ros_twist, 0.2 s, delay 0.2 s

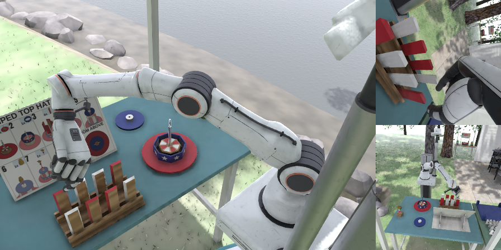R 564 492 999, 5 58 -81, -99 -10 -13, 24, tips 22 35 177, 22 98 178, 9 62 106, -14 57 94, -31 56 84. Base. Camera -168 661 1857, 53 -51 -68, -66 -75 4

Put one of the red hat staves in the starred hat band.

twist: {linear: {x: 0.002, y: 0.000, z: -0.055}, angular: {x: 0.03, y: 0.11, z: -0.11}}
gripper: {position: 0.024}
thumb: {thumb_x: 0.000, thumb_y: 0.000, thumb_z: 0.000}
index: {index_x: 0.000, index_y: 0.000, index_z: 0.000}
middle: {middle_x: 0.000, middle_y: 0.000, middle_z: 0.000}
ring: {ring_x: 0.000, ring_y: 0.000, ring_z: 0.000}
little: {little_x: 0.000, little_y: 0.000, little_z: 0.000}
cmd_vel: {linear: {x: 0.000, y: 0.000}, angular: {z: 0.00}}
